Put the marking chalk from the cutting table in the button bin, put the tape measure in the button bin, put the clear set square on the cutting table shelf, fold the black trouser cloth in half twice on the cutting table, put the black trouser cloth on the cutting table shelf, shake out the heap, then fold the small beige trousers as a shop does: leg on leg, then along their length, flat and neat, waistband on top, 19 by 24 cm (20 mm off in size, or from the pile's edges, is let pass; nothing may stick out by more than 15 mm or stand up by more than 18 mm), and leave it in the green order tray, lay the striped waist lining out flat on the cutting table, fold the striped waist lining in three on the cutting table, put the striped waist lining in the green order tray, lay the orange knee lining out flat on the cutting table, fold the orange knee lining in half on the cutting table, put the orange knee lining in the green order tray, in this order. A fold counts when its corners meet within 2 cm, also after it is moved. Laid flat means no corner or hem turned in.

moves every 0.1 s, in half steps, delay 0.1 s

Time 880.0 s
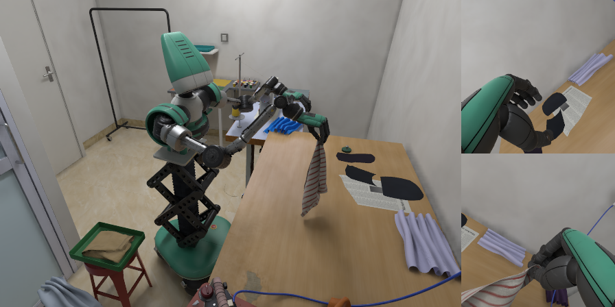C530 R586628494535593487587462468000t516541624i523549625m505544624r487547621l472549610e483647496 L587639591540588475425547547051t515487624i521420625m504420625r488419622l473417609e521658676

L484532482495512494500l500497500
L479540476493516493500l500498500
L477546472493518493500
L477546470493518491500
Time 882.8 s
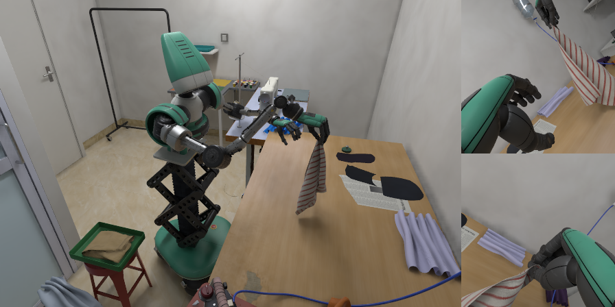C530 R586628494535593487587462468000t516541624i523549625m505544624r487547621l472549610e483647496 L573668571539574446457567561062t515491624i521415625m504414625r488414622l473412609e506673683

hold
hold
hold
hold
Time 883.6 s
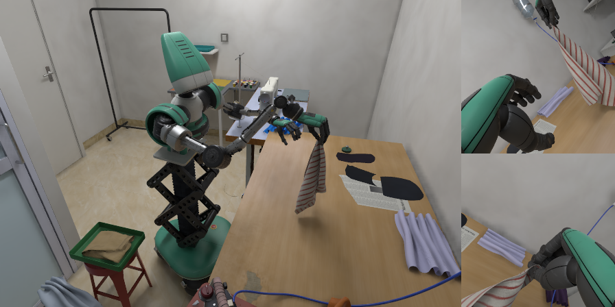C530 R586628494535593487587462468000t516541624i523549625m505544624r487547621l472549610e483647496 L573668571539574446457567561062t515491624i521415625m504414625r488414622l473412609e506673683

hold
hold
hold
hold
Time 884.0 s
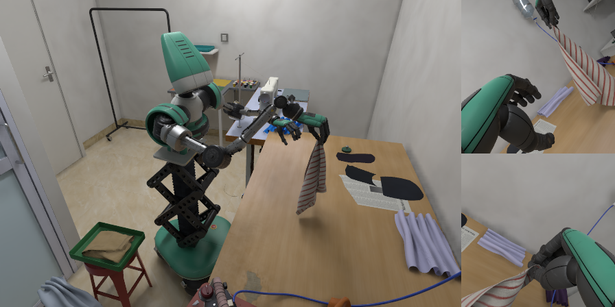C530 R586628494535593487587462468000t516541624i523549625m505544624r487547621l472549610e483647496 L573668571539574446457567561062t515491624i521415625m504414625r488414622l473412609e506673683

hold
hold
hold
hold
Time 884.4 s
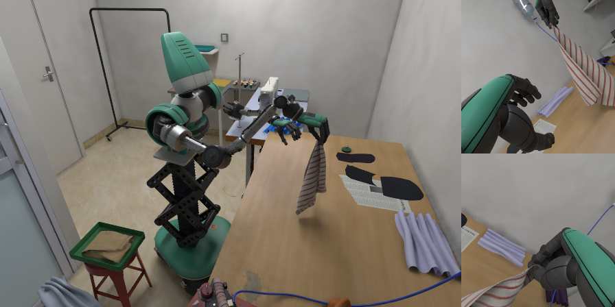C530 R586628494535593487587462468000t516541624i523549625m505544624r487547621l472549610e483647496 L573668571539574446457567561062t515491624i521415625m504414625r488414622l473412609e506673683

hold
hold
hold
R498498502500496500500
R498498504500490500500
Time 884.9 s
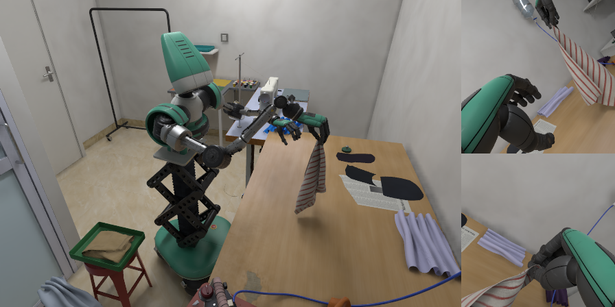C530 R586628494535593487587462468000t516541624i523549625m505544624r487547621l472549610e483647496 L573668571539574446457567561062t515491624i521415625m504414625r488414622l473412609e506673683

R498498504500484502500
R497498506498480502500
R497496506498478502500
R497496506500478502500i496483492
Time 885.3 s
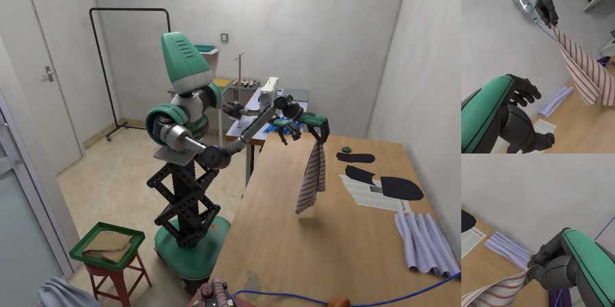C530 R586628495535593490590463476000t516541624i523549625m505544624r487547621l472549610e483647495 L573668571539574446457567561062t515491624i521415625m504414625r488414622l473412609e506673683

R497496506500478502500
R497496508500478502500
R497496508500478502500
R497496508500478502500i497482491
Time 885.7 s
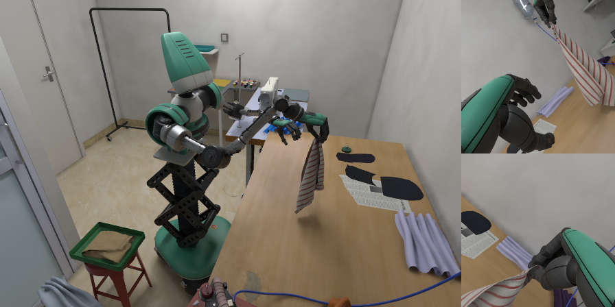C530 R585627497535593495593465491000t515541624i522548625m505544624r487547621l472549610e482646494 L573668571539574446457567561062t515491624i521415625m504414625r488414622l473412609e506673683

R497496506498478502500
R497496506498478502500
R497496508500478502500
R497496508500478502500
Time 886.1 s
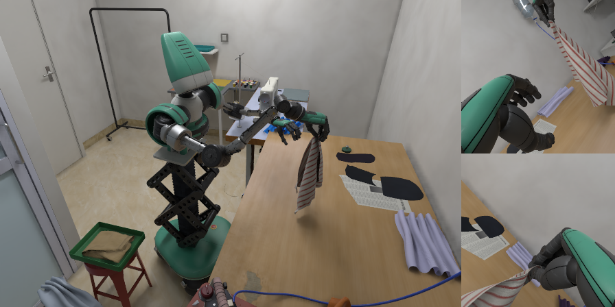C530 R585626498534594501594466509000t515541624i521548625m505544624r487547621l472549610e483644494 L573668571539574446457567561062t515491624i521415625m504414625r488414622l473412609e506673683

R497496508500478502500
R497496508500478502500
R497498508498480502500
R499496506498480502500
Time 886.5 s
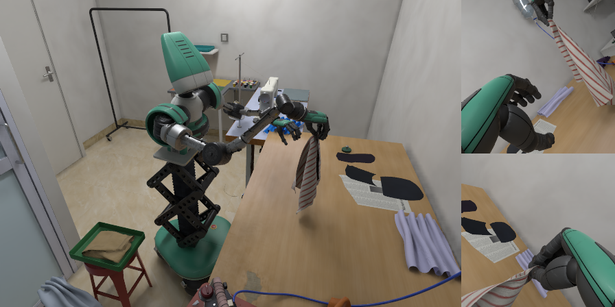C530 R584626500532595507592468524000t514541624i521548625m505544624r487547621l472549610e484642495 L573668571539574446457567561062t515491624i521415625m504414625r488414622l473412609e506673683

R499496506500478502500
R497496508500478504500
R497496508498478502500
R497496508498478502500
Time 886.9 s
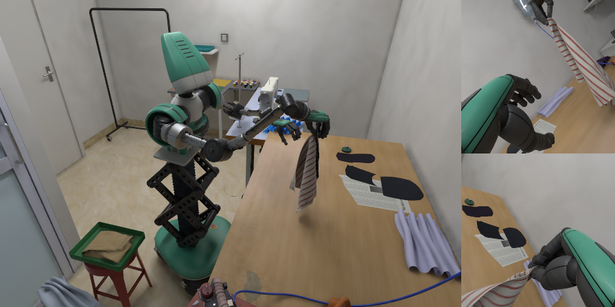C530 R583625502528595511587470538000t514541624i521548625m505545624r487547621l472549610e485638496 L573668571539574446457567561062t515491624i521415625m504414625r488414622l473412609e506673683

R497498508500478502500
R499498508500478502500
R499496508498478502500
R497496508498478502500
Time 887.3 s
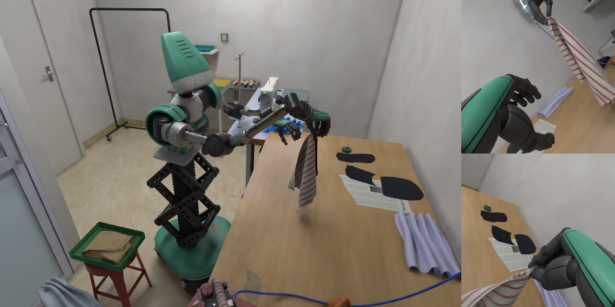C530 R583625504525596515580471552000t515541624i521548625m504545625r487547621l472549610e487633498 L573668571539574446457567561062t515491624i521415625m504414625r488414622l473412609e506673683

R497496508498478502500
R499496508500478504500
R499496506500484502500
R499498506500488502500
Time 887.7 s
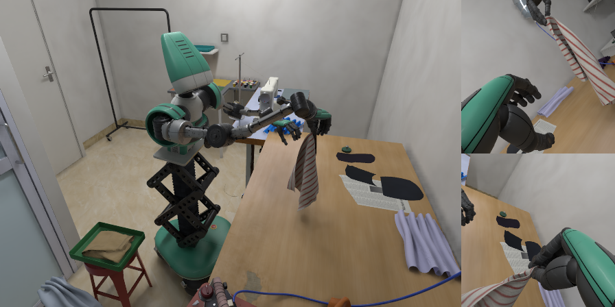C530 R582624506520596518571473565000t514541624i521548625m504545625r487547621l472549610e488623502 L573668571539574446457567561062t515491624i521415625m504414625r488414622l473412609e506673683

R500500502498494500500
hold
hold
hold
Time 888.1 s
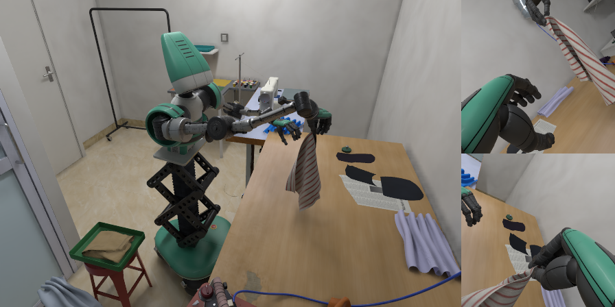C530 R582624507518597518568474569000t514541624i521548625m504545625r487547621l472549610e489618505 L573668571539574446457567561062t515491624i521415625m504414625r488414622l473412609e506673683

R498498500
hold
hold
hold
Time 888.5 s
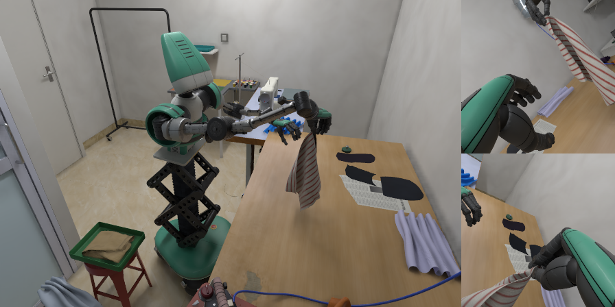C530 R582624506519597518568474569000t514541624i521548625m504545625r487547621l472549610e489619504 L573668571539574446457567561062t515491624i521415625m504414625r488414622l473412609e506673683

hold
hold
hold
hold
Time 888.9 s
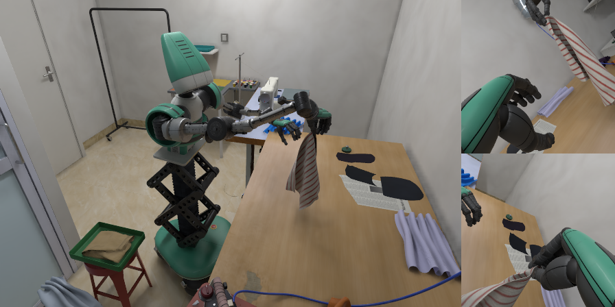C530 R582624506519597518568474569000t514541624i521548625m504545625r487547621l472549610e489619504 L573668571539574446457567561062t515491624i521415625m504414625r488414622l473412609e506673683

hold
hold
hold
hold
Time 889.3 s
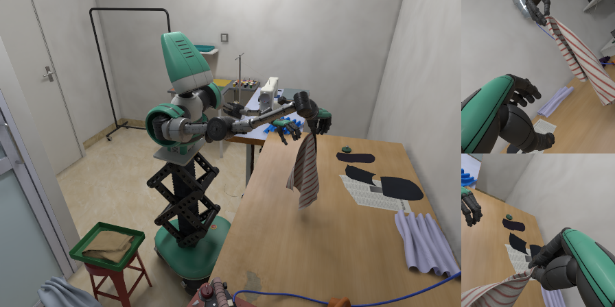C530 R582624506519597518568474569000t514541624i521548625m504545625r487547621l472549610e489619504 L573668571539574446457567561062t515491624i521415625m504414625r488414622l473412609e506673683

hold
hold
hold
hold
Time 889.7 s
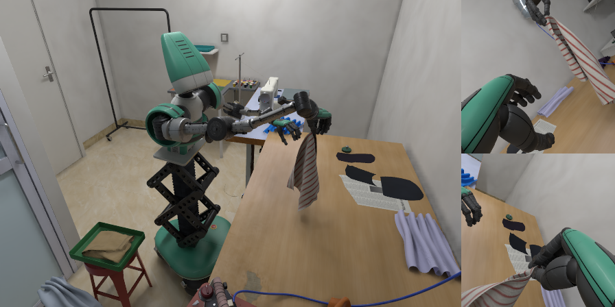C530 R582624506519597518568474569000t514541624i521548625m504545625r487547621l472549610e489619504 L573668571539574446457567561062t515491624i521415625m504414625r488414622l473412609e506673683

hold
hold
hold
hold
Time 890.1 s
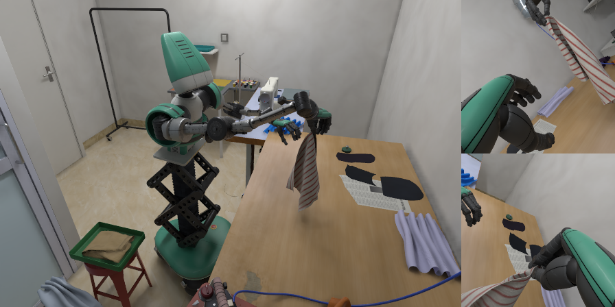C530 R582624506519597518568474569000t514541624i521548625m504545625r487547621l472549610e489619504 L573668571539574446457567561062t515491624i521415625m504414625r488414622l473412609e506673683

hold
hold
hold
hold
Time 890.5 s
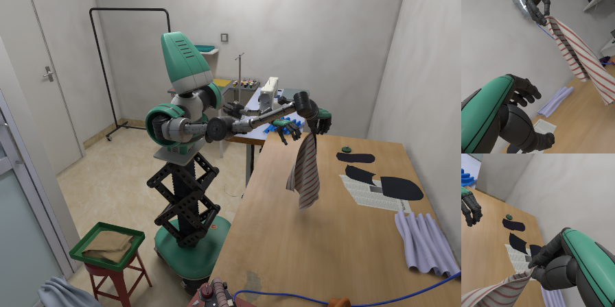C530 R582624507519597518568474569000t514541624i521548625m504545625r487547621l472549610e489619504 L573668571539574446457567561062t515491624i521415625m504414625r488414622l473412609e506673683

hold
hold
hold
hold
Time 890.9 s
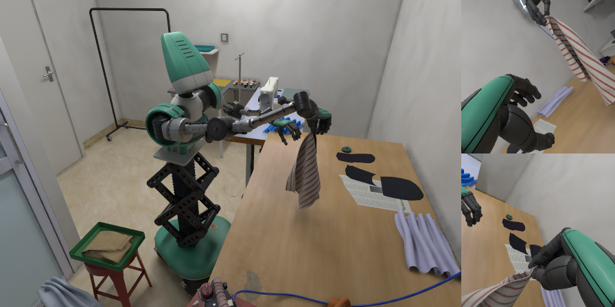C530 R582624506519597518568474569000t514541624i521548625m504545625r487547621l472549610e489619504 L573668571539574446457567561062t515491624i521415625m504414625r488414622l473412609e506673683

hold
hold
hold
hold
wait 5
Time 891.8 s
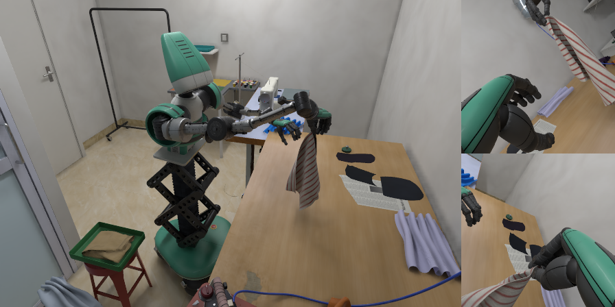C530 R582624506519597518568474569000t514541624i521548625m504545625r487547621l472549610e489619504 L573668571539574446457567561062t515491624i521415625m504414625r488414622l473412609e506673683

hold
hold
hold
hold
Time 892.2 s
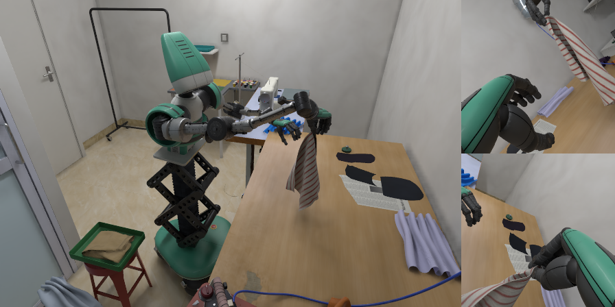C530 R582624506519597518568474569000t514541624i521548625m504545625r487547621l472549610e489619504 L573668571539574446457567561062t515491624i521415625m504414625r488414622l473412609e506673683

hold
hold
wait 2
L504502498496500504500t500497500i500503500m500502500r500503500l500501500
L511506493493498511500t500495500i500505500m500505500r500505500l500503500
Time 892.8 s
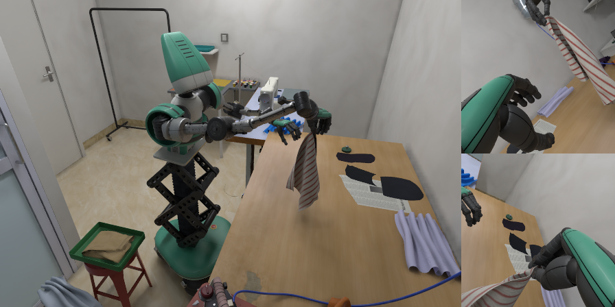C530 R582624506519597518568474569000t514541624i521548625m504545625r487547621l472549610e489619504 L573668571539574446457567561062t515491624i521415625m504414625r488414622l473412609e506673683

R500500500 L519510488488496517500l500503500
L522512484486494522500t500496500i500502500m500501500l500504500
L524512481484494524500t501488499i500506500m500502500
L526512483484494524500t500498500i500502500m500501500
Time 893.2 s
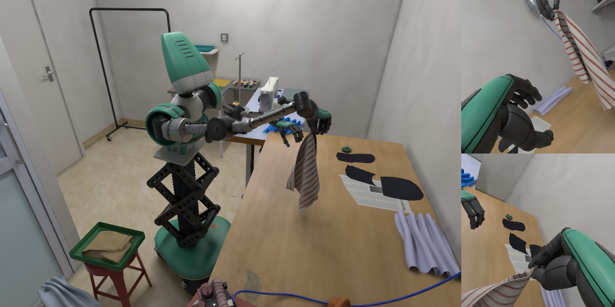C530 R582624506519597518568474569000t514541624i521548625m504545625r487547621l472549610e489619504 L577670569532574441448566554053t515487624i521419625m504419625r488419622l473416610e507676679

L526512483482492524500t500502500i500499500
L524514483482492524500i500497500
L524514483484494522500
L524512483484494522500
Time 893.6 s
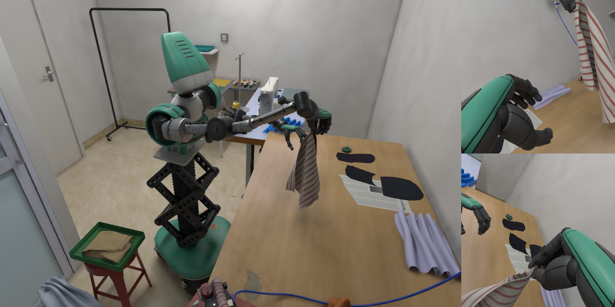C530 R582624506519597518568474569000t514541624i521548625m504545625r487547621l472549610e489619504 L582673564521571433434561544050t515485624i521420625m504419625r488419622l473417610e508680673

L524512483484492524500t500501500
L524514483484492524500
L524514483484494524500
L524514483482494524500
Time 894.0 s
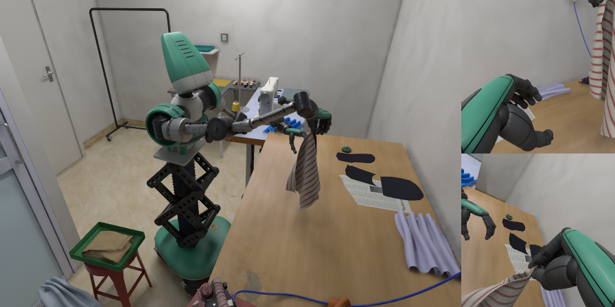C530 R582624506519597518568474569000t514541624i521548625m504545625r487547621l472549610e489619504 L587675560513566426422553534052t515486624i521420625m504419625r488419622l473417610e509683666

L526514483482492524500
L526514483484492522500
L524514483484494522500
L522514484484494522500
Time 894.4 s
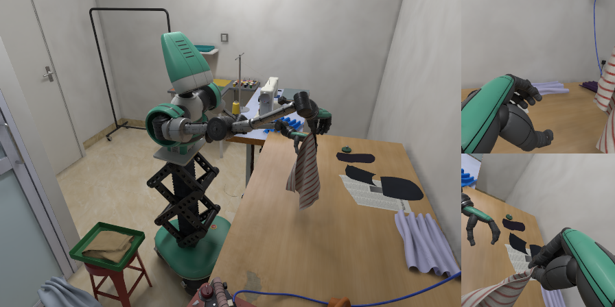C530 R582624507519597518568474569000t514541624i521548625m504545625r487547621l472549610e489619504 L591678557506559419413543525052t515487624i521420625m504419625r488419622l473417610e510685659

L519512486488494519500
L513508491491496513500
L506504495495498507500
hold
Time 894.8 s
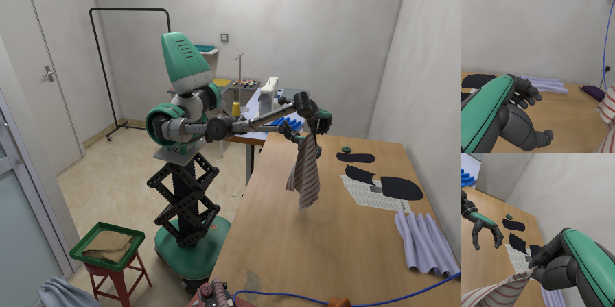C530 R582624506519597518568474569000t514541624i521548625m504545625r487547621l472549610e489619504 L595680553501551414407531518052t515487624i521420625m504419625r488419622l473417610e511685654

hold
R492498505500496500500 L498500502500502502500t500497500i500503500m500502500r500503500l500501500
R485498510500490498500 L498500504498508504500t500495500i500505500m500504500r500505500l500503500
R478500516500486496500 L499500506497512506500m500504500r500505500
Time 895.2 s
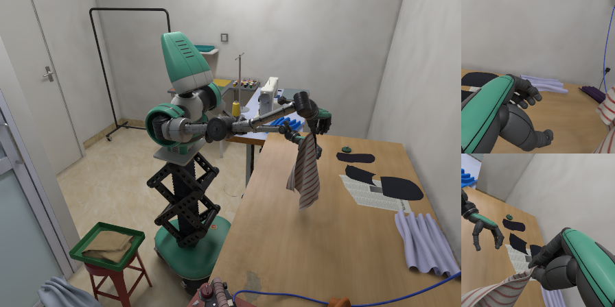C530 R582624507518597518567474569000t514541624i521548625m504546625r487547621l472549610e489619504 L596681553499550413406529517051t515486624i521420625m504420625r488419622l473418610e511685653

R472500521498484496500 L499500508497516506500i500501500m499500500l500504500
R468500521498482496500 L497500510495518509500t501489498i500506499m500502500
R468498521498480496500e493526487 L497500510495518509500t500499500i500501500m500500501
R468498523500480496500e492520483 L497500508495518509500t500492499i500505500m500503500
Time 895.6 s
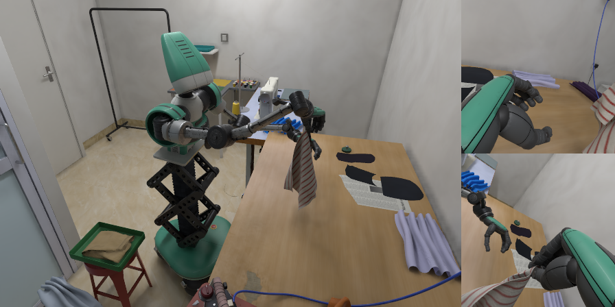C530 R576624511519596519558473577000t514541624i521548625m504546625r487547621l472549610e488627502 L595681554487547413407525527041t515480624i521425625m504423625r488424622l473422610e513683655

R468500523498480498500 L495498509495518509500t499505501i500498500m500501500
R468500523498482498500 L495500509495518509500i500498500
R468498523500482496500 L497500508495518509500
R468500523500480496500 L497500508495518509500
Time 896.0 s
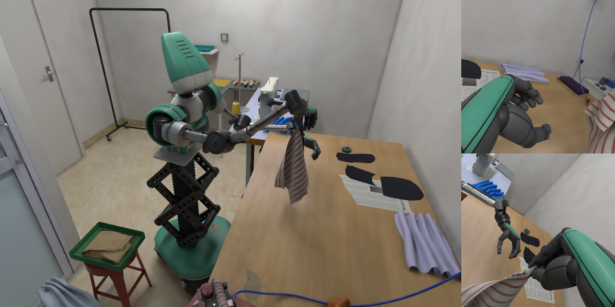C530 R570624516519596520546473585000t514541624i521548625m504546625r487547621l472549610e487632499 L594681556473542414410520538038t515479624i521426625m504425625r488424622l473422610e515682653

R468500523498480496500 L497500508495518509500
R470500523498480496500 L495502509495518509500
R470498521498480496500 L495500509495518509500
R468500523498482496500e495512492 L495500507495518509500
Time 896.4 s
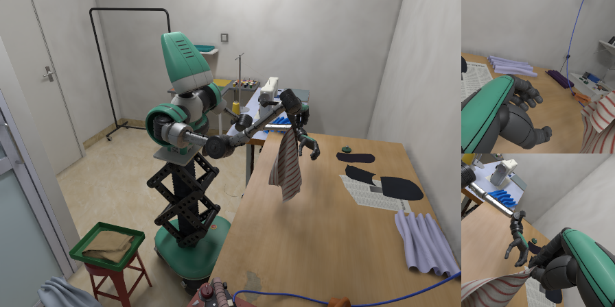C530 R564624521519596521533473591000t514541624i521548625m504545625r487547621l472549610e487636499 L592681558459537417415517549041t515481624i521425625m504425625r488424622l473422610e518680649

R468498523500482496500e490508485 L495500507495518509500
R470498521500482496500e490504485 L488502505497518508500
R470500521500482496500e492502485 L484502504499518508500
R470500523500482498500e490502485 L480502502499520508500
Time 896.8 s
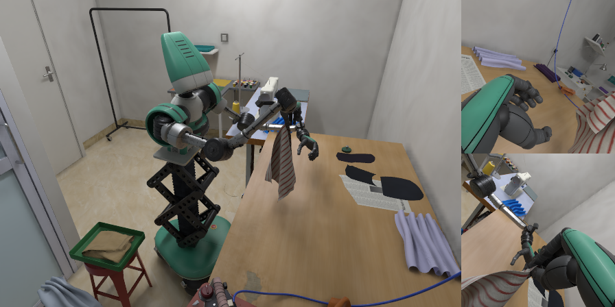C530 R558624525519596522521474594000t514541624i521548625m504545625r487547621l472549610e485639496 L591681560447531421420514559041t515481624i521425625m504425625r488424622l473422610e521676645

R470500521500482498500e490502485 L476502503499520508500
R472498521502482496500e493504491 L474502501501518508500
R472498521502482496500e493502491 L474502501501518508500
R470500523502482496500e491500487 L474498503499520508500
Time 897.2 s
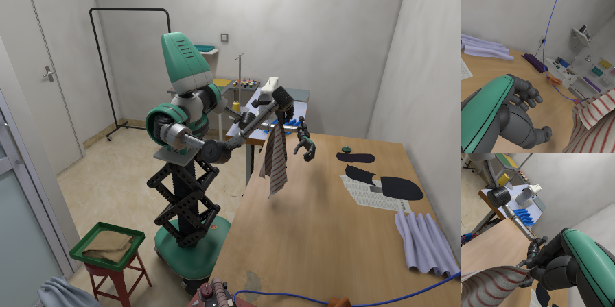C530 R551624531519595525507474596000t514541624i521548625m504545625r487547621l472549610e483640493 L585682561434527430429509570041t515481624i521425625m504425625r488424622l473422610e522674642

R470500521500482496500 L474502503499520508500
R472500521500482498500 L476502501499520508500
R472500521502482498500e498504496 L474502501499520508500
R470500521502482496500e491502489 L474502501499518508500
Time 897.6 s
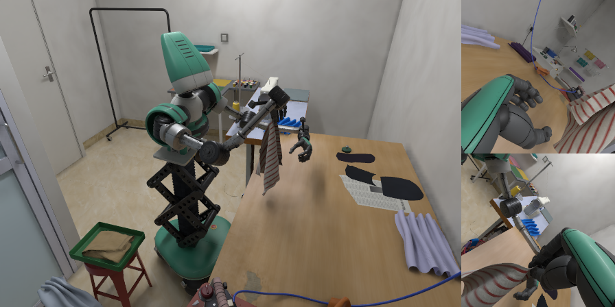C530 R545624536518594527493474596000t514541624i521548625m504545625r487547621l472549610e482640492 L579681561423522440440506580041t515481624i521425625m504425625r488424622l473422610e524671639

R470498521500482496500e493500493 L474502501501518508500
R470498521500482496500e498502498 L474500501501520508500
R470500523500482498500e498500496 L474500501499520508500
R472500521502482498500e493496491 L474502501499518508500
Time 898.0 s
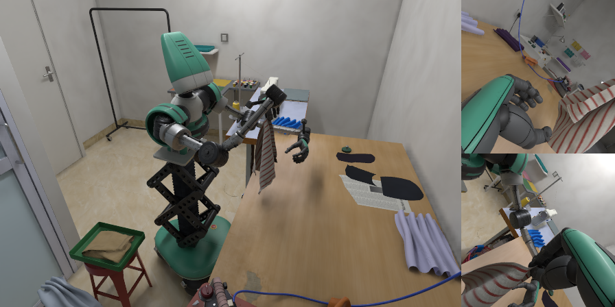C530 R540624540517594530482474595000t514541624i521548625m504545625r487547621l472549610e480641490 L574682562415518450450503586041t515481624i521425625m504425625r488424622l473422610e526668635

R474498521502484496500 L474502501499518508500
R478498516500486496500 L478500502499516506500
R483500512500490498500 L484500502500512504500
R491500507500494500500 L492500501
